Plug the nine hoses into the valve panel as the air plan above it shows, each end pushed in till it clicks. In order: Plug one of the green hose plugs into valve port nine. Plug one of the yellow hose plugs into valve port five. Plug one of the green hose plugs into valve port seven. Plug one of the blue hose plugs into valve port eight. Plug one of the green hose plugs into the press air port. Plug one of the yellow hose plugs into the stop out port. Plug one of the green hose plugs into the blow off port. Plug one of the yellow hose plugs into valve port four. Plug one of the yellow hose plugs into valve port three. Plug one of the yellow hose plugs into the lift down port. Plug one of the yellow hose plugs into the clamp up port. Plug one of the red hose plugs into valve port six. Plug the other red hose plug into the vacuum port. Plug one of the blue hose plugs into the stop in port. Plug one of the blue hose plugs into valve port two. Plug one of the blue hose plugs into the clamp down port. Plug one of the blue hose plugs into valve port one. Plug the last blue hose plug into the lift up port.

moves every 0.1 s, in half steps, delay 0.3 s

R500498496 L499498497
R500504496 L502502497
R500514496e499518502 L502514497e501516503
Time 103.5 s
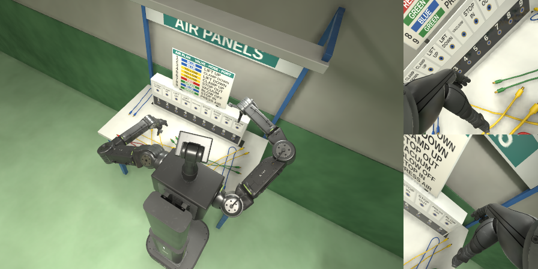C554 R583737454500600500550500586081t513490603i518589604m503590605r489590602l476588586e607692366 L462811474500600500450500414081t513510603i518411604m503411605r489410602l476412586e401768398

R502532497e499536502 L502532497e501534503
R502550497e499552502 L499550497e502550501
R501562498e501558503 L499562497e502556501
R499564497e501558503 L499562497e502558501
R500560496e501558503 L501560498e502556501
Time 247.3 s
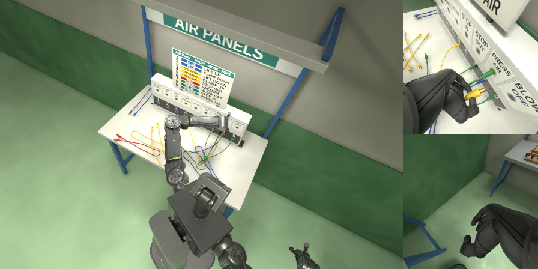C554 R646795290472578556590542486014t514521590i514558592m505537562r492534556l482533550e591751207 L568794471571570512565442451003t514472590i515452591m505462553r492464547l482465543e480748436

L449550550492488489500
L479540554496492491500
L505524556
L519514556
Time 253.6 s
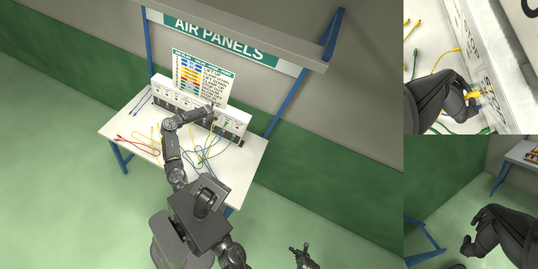C554 R646795290472578555590542486014t514521590i514558592m505537562r492534556l482533550e592751207 L555806498578560515561428468003t513472590i515451592m505462553r492464547l482465543e478754436

L492500482t500503499i500497499
Lt500503500i500497500
Lt501501500i500497500m500501502r500500501l500500501
Lt502498501i500504500m500501510r500502509l501502507
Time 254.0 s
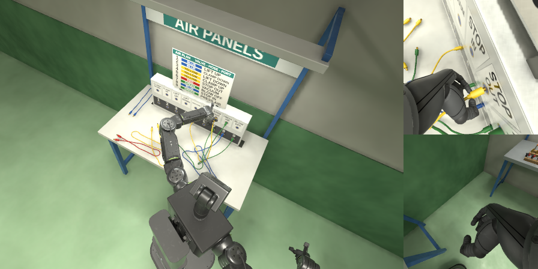C554 R646795290472578555590542486014t514521590i514558592m505537562r492534556l482533550e591751207 L555806495579560515561428468007t513475590i515448592m505462553r492464547l482465543e476754435

L498498499t502496501i501506500
Lt501496501
Lt500496500i500506499
Li500501499
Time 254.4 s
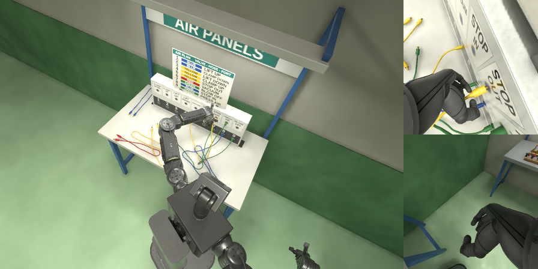C554 R646795290472578555590542486014t514521590i514558592m505537562r492534556l482533550e592751207 L554806495579560515561428468007t514476590i515448592m505464559r492466552l482467547e475754435

hold
Lt501499499i501504498
Lt501492495i502511494m500500498r500500498l500500498
Lt502486491i503517489m500500497
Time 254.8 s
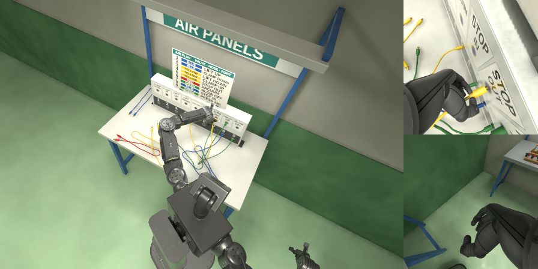C554 R646795290472578555590542486014t514521590i514558592m505537562r492534556l482533550e591751207 L554806495579560515561428468002t514472591i515452592m505463563r492466556l482467550e475754435

Lt502483489i504517488r500500497
Li504518488m500500497l501500498
L501496503t502485492m500500497r500500498
L503496506r500500498l501500498
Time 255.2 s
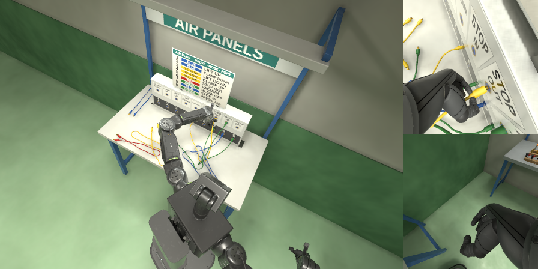C554 R646795290472578555590542486014t514521590i514558592m505537562r492534556l482533550e592751207 L554806495578560515561428468000t515470589i516454591m505463560r492466554l482467548e475754435

L505496512i504516489m500500497r500500498l500500498
L507496516t502485492r500500498l500500498
L509496521e522492506
L511496522m500500498r500500498l500499498e520492505
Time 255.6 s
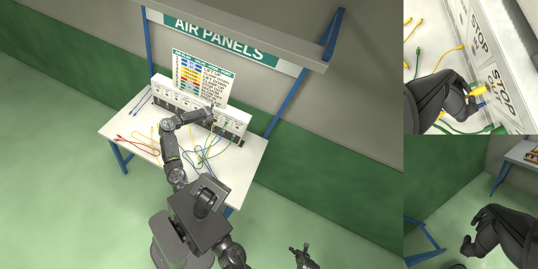C554 R646795290472578556590542486014t514521590i514558592m505537562r492534556l482533550e591751207 L554806495578560515561428468000t515469588i516455591m505463557r492466551l483467546e475754435

L511496522e515490502
hold
Li504518488m500500498r499499498l500499499
hold
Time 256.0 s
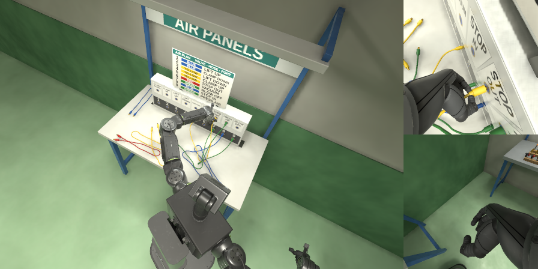C554 R645795289472578556590542486014t514521590i514558592m505537562r492534556l482533550e592751207 L554806495578561515562428468000t514468588i516454591m506463555r492466549l482466544e477753435

hold
L504498509i504517488r500499500
L500498500t502492496i503511493m500500502r500500501l500500501
L499498497t500502501i500499498m500500505r500501505l500501502
Lt500509503i499491500m500502507r500501504l500501504
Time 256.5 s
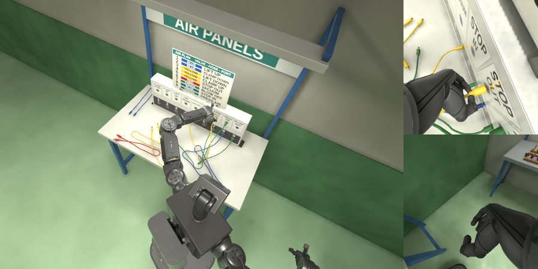C554 R645794289472578556590542486014t514521590i514558592m505537562r492534556l482533550e592751207 L554806495578560515562428468000t514468588i516454591m506463553r491465547l482465543e477753435

Lt500510503i499490500m500501507r500501506l500501504
L497496496t500508501i499491500m500500505
L495494497t500503500r500500503
L491492500i500499500l500500501
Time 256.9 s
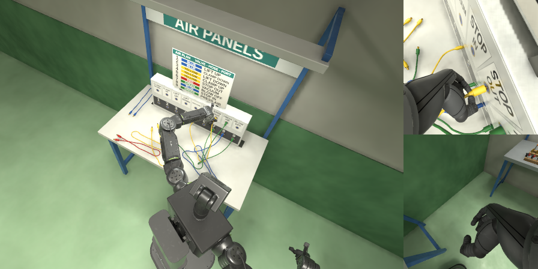C554 R646795290472578555590542486014t514521590i514558592m505537562r492534556l482533550e592751207 L555806495578560515561428468001t514470589i515451591m506463557r491466551l482466545e476753435

L493492501i500502501l500500501
Ll500500501
Li500501500l501500501
Lt500497500i500503500l501501502
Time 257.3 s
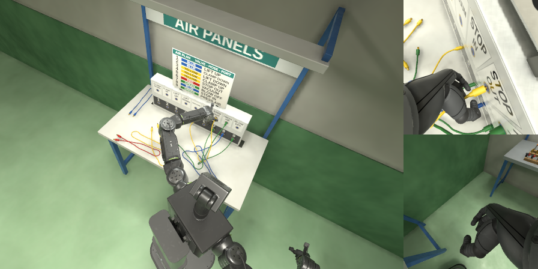C554 R646795290472578555590542486014t514521590i514558592m505537562r492534556l482533550e591751207 L554805495579560515561428468012t514478591i514442591m506463562r492466555l482467548e475753435

Lt500495500i500505500
hold
Li501505500
Li500501500
Lt500498499i500500499
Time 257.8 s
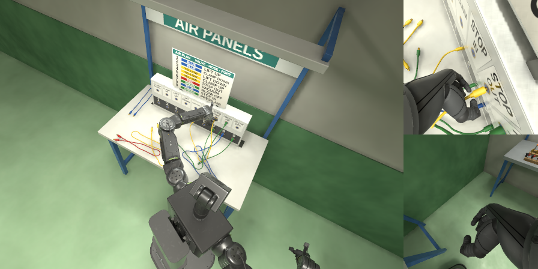C554 R646795290472578555590542486014t514521590i514558592m505537562r492534556l482533550e592751207 L554805495579560515561428468008t514475591i515446592m506463562r492466555l482467550e475753435

hold
Lt500497500
Lt500497500
Lt500497500
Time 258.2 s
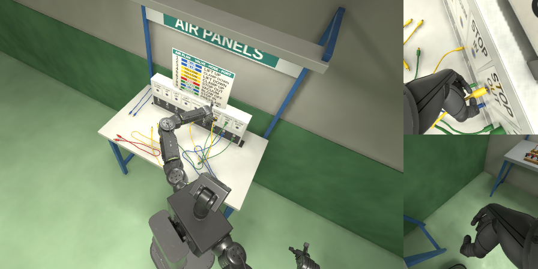C554 R646795290472578555590542486014t514521590i514558592m505537562r492534556l482533550e592751207 L554805495579560515561428468003t514471590i515448592m506463562r492466555l482468550e475753435

Lt500502500
Lt501495497i501507497m500500499r500500499l500499499
Lt502490494i503512494m500500497r500500497l500500498
Lt502487493i503513493l501500498
L500498500i502512493m500500497l501500498
L505500503t501487492i501513492m500500497r500500498l501500498
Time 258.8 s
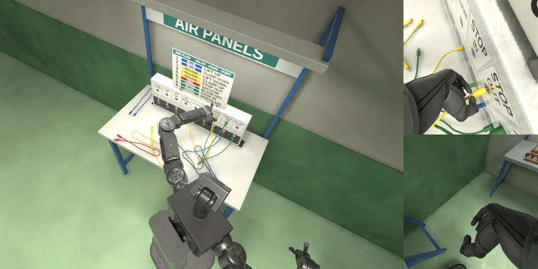C554 R646795290472578555590542486014t514521590i514558592m505537562r492534556l482533550e591751207 L554805495579560515561428468001t514470590i515449591m506463562r492466555l482467550e475753435

L508504507t502485490i502514491r500500498l500500498
L509504509m500500497r500500498l500500498
L511504513r500500498l500500498
L514504517m500500498r500500498
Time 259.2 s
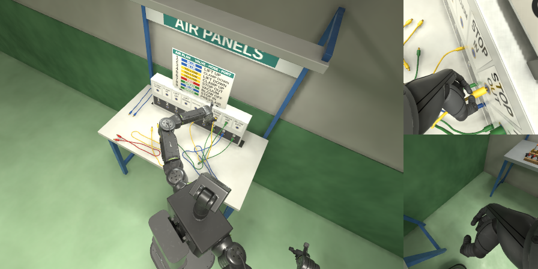C554 R646795290472578555590542486014t514521590i514558592m505537562r492534556l482533550e592751207 L554805495579560515561428468000t514468590i515451591m506463558r492466552l483467547e475753435

L514504519m500500498r500500498l500499498
L513504521
hold
Lm500499499r500499499l500499499
